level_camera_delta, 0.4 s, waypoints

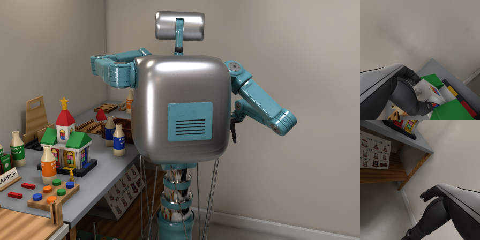R 293 664 1762, 2 100 -9, -26 9 96, 96, tips 15 -12 123, 21 106 124, 4 106 125. L -137 466 2003, -1 100 1, -27 0 -96, 45, tips 15 -16 124, 21 -75 125, 4 -76 125. Base. Camera 664, 1 31 95, 100 -4 0

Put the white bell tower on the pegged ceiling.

R500500500 L500510500500500500485t500486498i499509499m500505499 B500500500
